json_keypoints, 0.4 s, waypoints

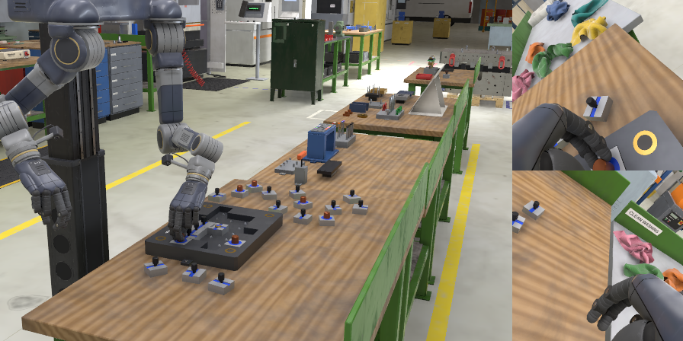R 173 -450 164, 0 0 -100, 97 -25 0, 30, tips 15 25 124, 24 69 125, 6 69 126, -10 40 66, -21 39 59. L 326 -161 53, -2 -6 -100, -6 100 -6, 11, tips 15 -33 124, 24 -58 125, 6 -59 125, -10 -43 56, -22 -42 51. Base. Camera 1036 -1453 640, -35 90 -27, 93 37 2
{"right": {"points": [172.6, -450.5, 283.7, 148.5, -444.0, 163.8, 196.5, -456.6, 163.7], "thumb": [14.5, 24.6, 124.3], "index": [23.8, 69.4, 125.3], "middle": [6.5, 69.1, 125.5], "ring": [-9.7, 40.3, 65.9], "little": [-21.4, 39.3, 59.4]}, "left": {"points": [329.2, -153.9, 172.8, 325.4, -145.7, 52.2, 327.3, -176.3, 53.9], "thumb": [14.7, -32.6, 123.8], "index": [23.7, -57.8, 125.1], "middle": [5.5, -58.8, 125.4], "ring": [-10.0, -42.9, 55.8], "little": [-21.9, -42.1, 50.6]}, "base": [0.0, 0.0, 0.000]}

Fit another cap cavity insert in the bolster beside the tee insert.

{"right": {"points": [200.3, -420.1, 268.6, 179.6, -416.1, 148.6, 220.8, -425.2, 148.6], "thumb": [15.0, 28.6, 123.8], "index": [23.8, 66.4, 124.8], "middle": [6.5, 65.0, 125.4], "ring": [-9.7, 40.4, 65.7], "little": [-21.4, 39.6, 59.3]}, "left": {"points": [329.3, -154.1, 174.4, 325.7, -145.0, 53.7, 327.6, -177.6, 55.6], "thumb": [14.7, -30.7, 123.9], "index": [23.6, -59.4, 125.0], "middle": [5.5, -60.4, 125.4], "ring": [-10.0, -42.4, 56.1], "little": [-21.4, -41.7, 51.0]}}
